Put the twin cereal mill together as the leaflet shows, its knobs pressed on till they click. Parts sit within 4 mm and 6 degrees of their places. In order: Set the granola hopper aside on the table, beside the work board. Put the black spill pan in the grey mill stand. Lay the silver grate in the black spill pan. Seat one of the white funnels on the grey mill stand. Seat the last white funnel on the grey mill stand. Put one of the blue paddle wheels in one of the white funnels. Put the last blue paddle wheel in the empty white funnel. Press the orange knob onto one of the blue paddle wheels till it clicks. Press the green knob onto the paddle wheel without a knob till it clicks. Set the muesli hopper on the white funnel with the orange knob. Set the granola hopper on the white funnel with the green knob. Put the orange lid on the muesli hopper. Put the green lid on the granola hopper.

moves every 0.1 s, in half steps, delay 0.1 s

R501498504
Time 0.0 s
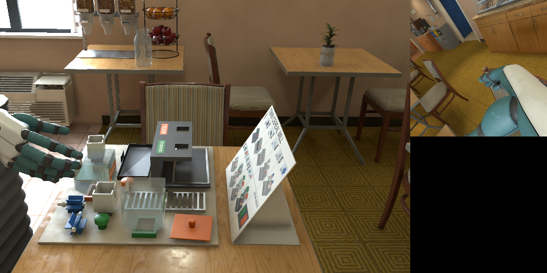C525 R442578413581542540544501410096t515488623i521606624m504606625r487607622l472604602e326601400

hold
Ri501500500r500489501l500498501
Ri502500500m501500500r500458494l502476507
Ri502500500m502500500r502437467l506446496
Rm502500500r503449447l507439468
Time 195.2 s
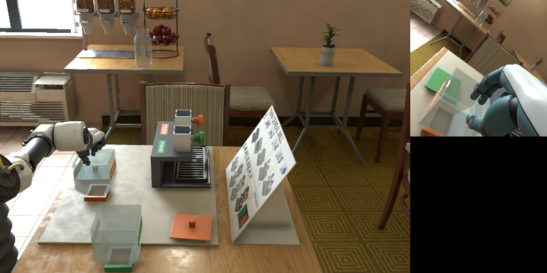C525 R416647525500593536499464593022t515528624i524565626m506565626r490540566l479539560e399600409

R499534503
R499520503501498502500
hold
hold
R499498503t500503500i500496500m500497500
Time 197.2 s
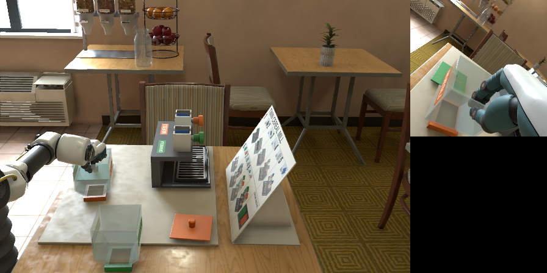C525 R416653525499593536498464593000t514540623i523551625m507553625r490540561l479540555e397602410

hold
Rm498482489r500501497l500501498
hold
hold
R500498506r499501499l500501498
hold
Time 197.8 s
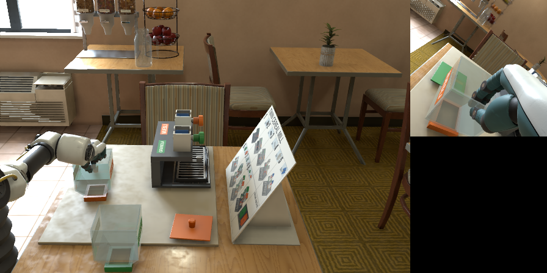C525 R416653525499593536498464593000t514540623i523551625m507553625r490541558l479541553e397602410

hold
Rr500501499
hold
R499494504
R501474504
R505448509499502498500
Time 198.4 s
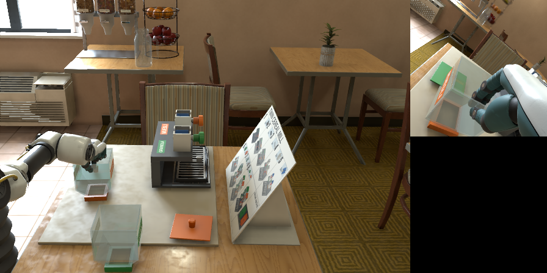C525 R416653526499593536499464593000t514540623i523551625m507553625r490542556l478541551e398602410

R514428523499504496500
R526416540498504494500
R537412555498506494500
R542414564498508492500
R546418569498508492500
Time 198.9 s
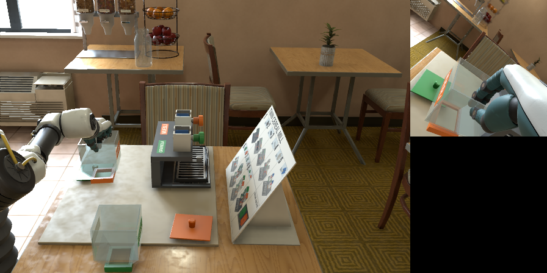C525 R423634534503594534501466594000t514540623i523551625m507553625r490542556l478541551e412598417

R546418569498508492500
R545418567498508492500
R545416567497508490500
R548418564497508490500
R552418563498508492500
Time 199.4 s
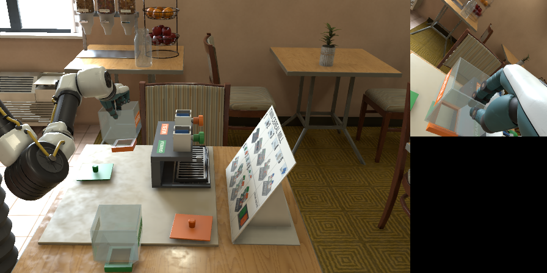C525 R436613550512594530505469595000t514540623i523551625m507553625r490542556l478541551e417606443

R562422555498506494500
R572426546499506496500t507533482m498481488r500501499
R585438533
R594450530503500501500
R593474541506496504500
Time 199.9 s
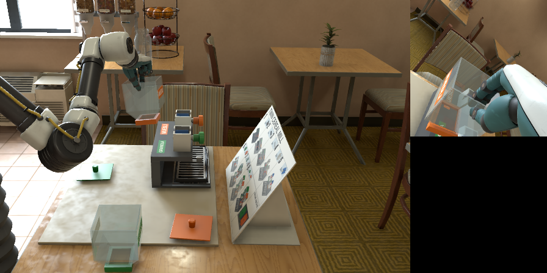C525 R455597562516595528508471595000t514540623i523551625m506553625r490543556l478541551e427600463

R587494560509492508500
R576512578509490510500
R564520586511488509500
R553524586511488507500
R546524577511488507500
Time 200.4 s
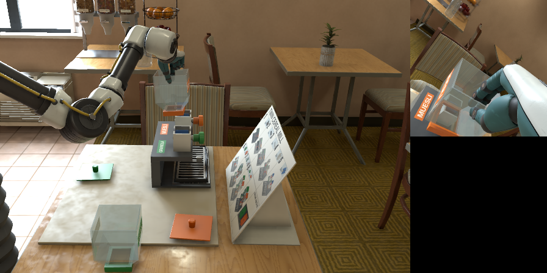C525 R476598580506594535503465594000t514540623i523551625m506553625r490543556l478541551e428592486

R533518563508490506500
R521512544507494502500
R509504522504496501500
hold
R496494499
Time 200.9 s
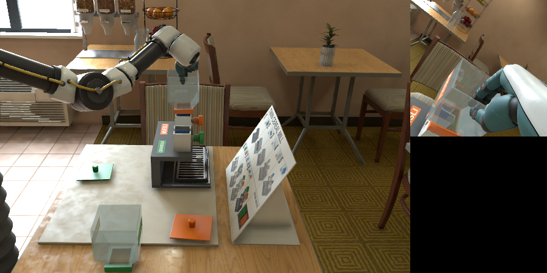C525 R483603592499592539498461592000t515540623i523551625m506553625r490543556l478541551e428582499

hold
R496496499502502499500
hold
R495498497502502499500
R494502496503506501500
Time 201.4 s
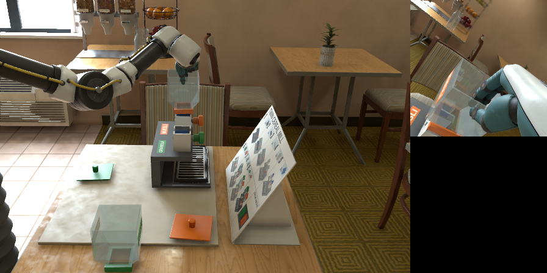C525 R483603592500592540499460592000t515540623i523551625m506553625r490543556l478541551e427583498

R494510494503508501500
R496516493501506502500
R496518495
R496516499
R496512499
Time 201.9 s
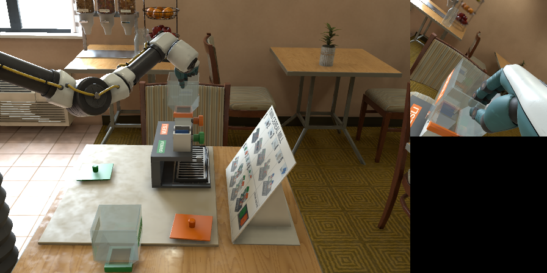C525 R483607591500592540503460592000t515540623i523551625m506553625r490543556l478541551e426586496

R496504499
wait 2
Rt504519492i498489495m500490494
R496498499t500502500i500499500m500499500
Rt500498500i500502500m500502500
Rt500496500i499504500m499504500
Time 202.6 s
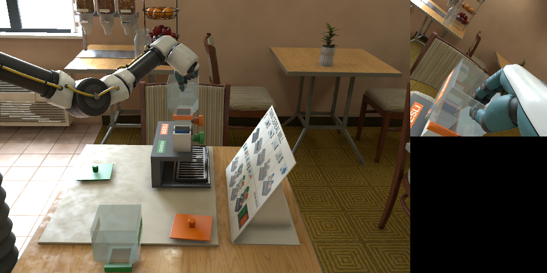C525 R483609591500592540503460591000t515539624i523553626m506554625r490543556l478541551e426587496

Rt500491499i500511500m499509499r500499502l500499501
Rt500488500i500513499m500511500r500498504l500499503
Rt500492501i501509500m500508501
Rt500497501m501503501r500499506l501499506
R497486497i501500500l500500504
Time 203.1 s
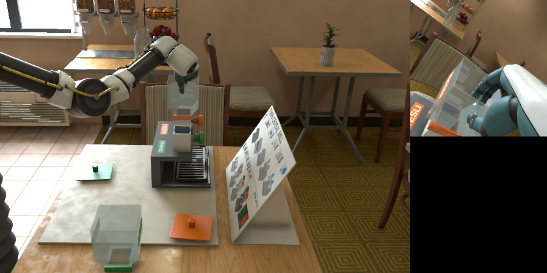C525 R483609592500592540503460592023t514527624i523566625m506565625r490541559l478540554e426587496

R497468497i500499500r500500504l500500503
R495448491499502498500r500500502l500500502
R488438477499508498500r500500502
R480452452497514499500
R471484425495522497500r500500501l501500501
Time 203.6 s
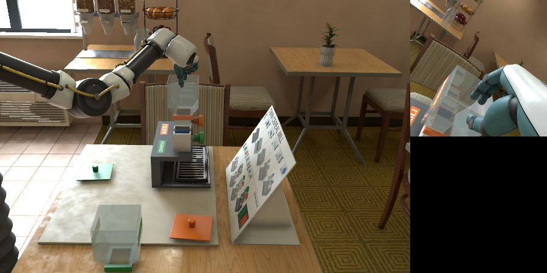C525 R482600588502592540506460591022t515528624i523565626m506565625r490541565l478540559e427589491

R464516409495528497500
R459530402497530497500l501499501
R457534402495532497500
R457534402495532497500
R458536404494532496500
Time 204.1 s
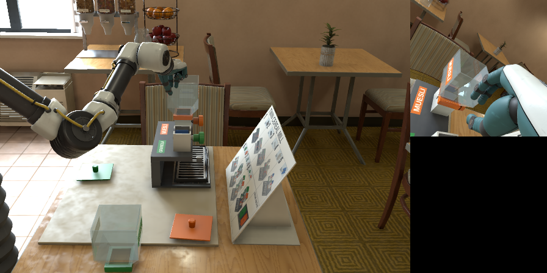C525 R473605565514593534528463589022t515528624i523565626m506565625r490541566l479539560e425601459

R459536402494534496500
R460534404494534496500
R460534404493534498500
R460536404493534498500
R462536403492534496500
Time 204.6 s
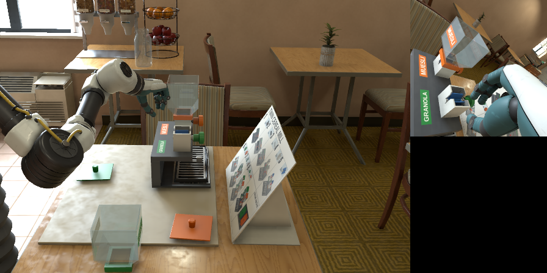C525 R463614539526594524552466578022t515528624i523565626m506565625r490541566l479539560e424594429

R463536405494534496500
R463536405494536496500
R463536405492536496500
R463538405492536496500
R463538405492536496500
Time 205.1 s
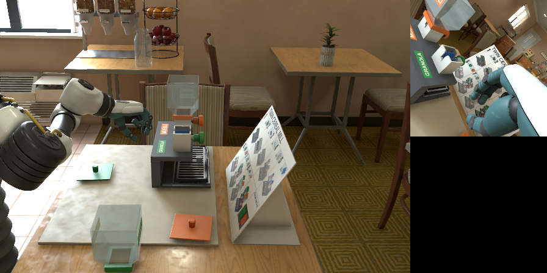C525 R454623514534593511572466561022t515528624i523565626m506565625r490541566l479539560e418587412

R464538404492536496500
R463538407492534496500
R463540405492534496500
R463538407492534496500
R463536407493534498500
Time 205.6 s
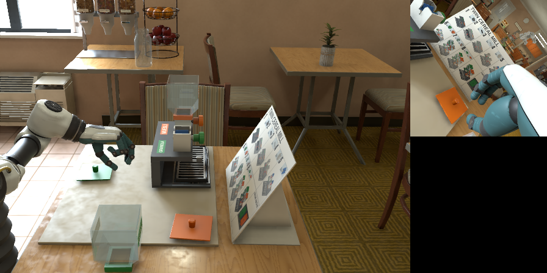C525 R444633488538592495586466538022t515528624i523565626m506565625r490541566l479539560e391597401

R464536409495532497500
R467534412495530497500
R471528425495524497500
R478520444495518497500
R484514463496512499500
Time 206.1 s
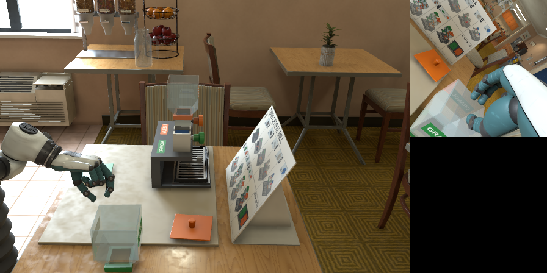C525 R436642466538591482592465516022t515528624i523565626m506565625r490541566l479539560e374593394

R491506486498506501500
hold
hold
hold
R500514506
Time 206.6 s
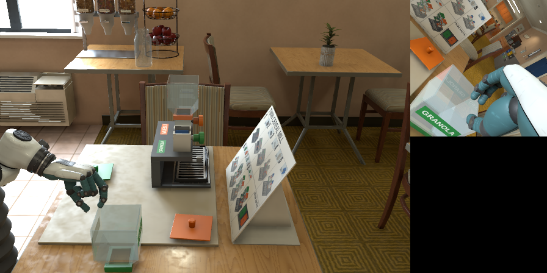C525 R435643462537591479593465513022t515528624i523565626m506565625r490541566l479539560e372593393

R499532511
R499544509
R498544507500502500500
R499538504
R499528503
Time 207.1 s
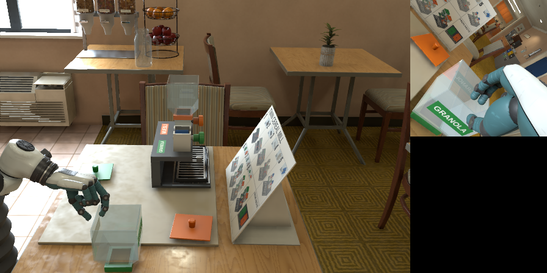C525 R435652463537591479593465512022t515528624i523565626m506565625r490541566l479539560e367598398

R498516501
hold
hold
Rt500504500i500494500m500495500
hold
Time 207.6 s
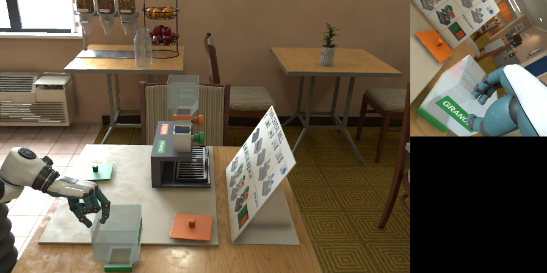C525 R435656463537591479593465512020t515529624i524564626m506564626r490541566l479539560e366599398

Rt500504501i500494500m500494500
Rt500504501i500494500m500494500
Rt500504500i500494500m500494500
Rt500506500i500494500m500494500
Rt500507499i500494499m500494499
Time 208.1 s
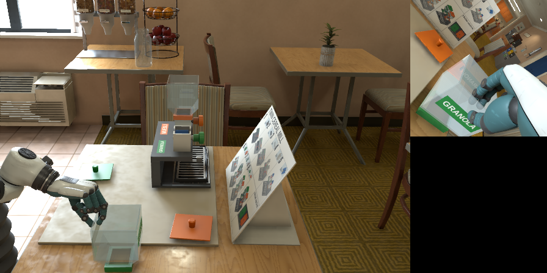C525 R435656463537591479593465512004t515535625i524554626m506555626r490541566l479539560e366599398

Rm500496500
Rt501507497i499495498m500496498
Rt503522491i497489495m499490494r500500498l500500498
Rt505534482i495483492m498484490r500500497l500500497
Rt505538479i495482491m498483489l501500497
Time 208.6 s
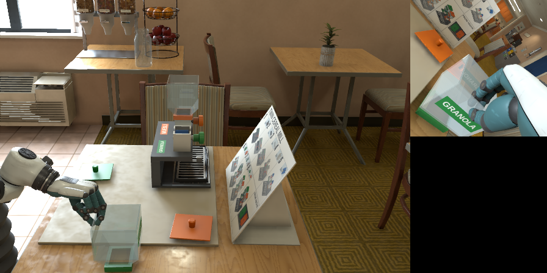C525 R435656463537591479593465512000t515539624i524551625m507552625r490540564l479539558e366599398

Rt505537480r500500497l501500497
Ri494482491m498482489r500500497
Rt506535481l500500498
Rr500500497l500500498
hold
R499492504r500501497l500501498
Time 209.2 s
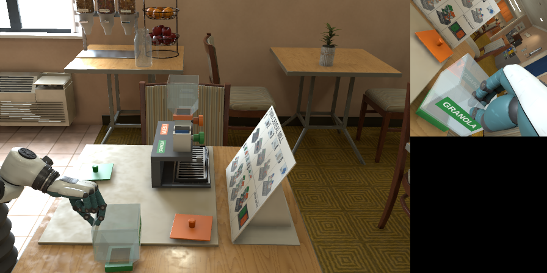C525 R435656463536591479593465512000t514540624i524551625m506552625r491540559l479539554e366599398

R499472504
R499446504
R501424508r499501499l500501499
R506412517499500498500
R517416547498502494500
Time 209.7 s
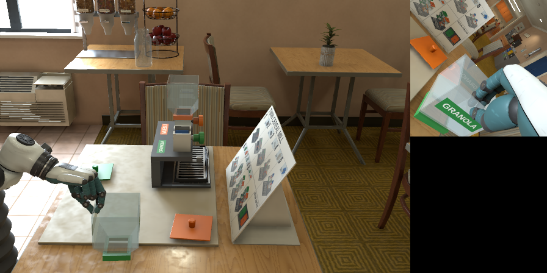C525 R436642464537591479593465512000t514540624i524551625m506552625r490542557l479541552e372595396

R531430576498504492500m499481488r500501499l500501499
R540440596499506492500
R541450600499506492500
R539452601499506492500
R539454601498506494500
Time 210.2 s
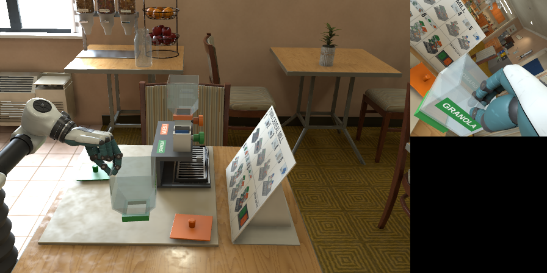C525 R446628486541588476591460508000t514540624i524551625m505552625r490542556l478542551e377617423

R537454601499504496500
R538452603501502496500
R534454603501502496500
R534454603
R532454603
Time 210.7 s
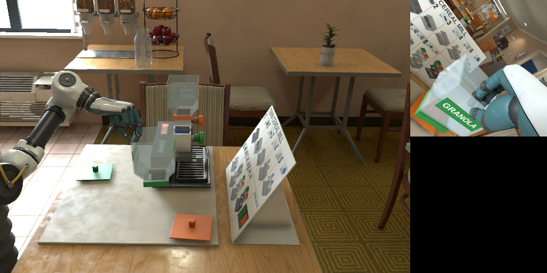C525 R456617512542587474591458506000t514540624i524551625m505552625r490542556l478542551e382624461

R530452606502500499500
R528454604
R527454603503498501500
R525454603
R523452602503496501500
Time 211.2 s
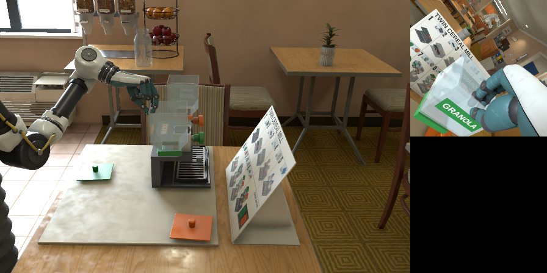C525 R464606538541588475591459506000t514540624i524551625m505552625r490542556l478542551e388616491

R521452603502494499500
R519456603502492499500
R518470599501492502500
R517486589503494501500
R510510558502496499500
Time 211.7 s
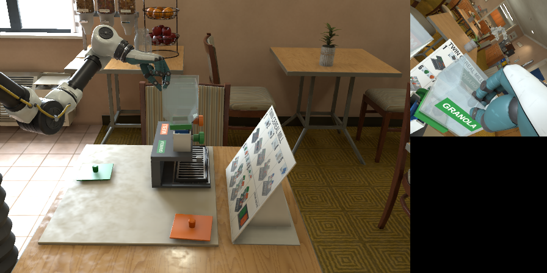C525 R470598564540589477592461510000t514540624i524551625m505552625r490542556l478542551e391602512

R502526525
R499522503
R497506497
hold
hold
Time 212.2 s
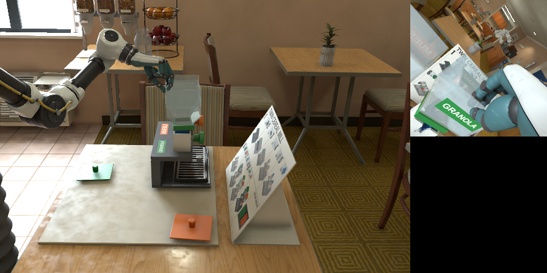C525 R471603568541589478591461511000t514540624i523551625m505552625r490542556l478542551e391601512

Rt507535481m499481487
hold
R497494497
R494494496
hold
R495494497
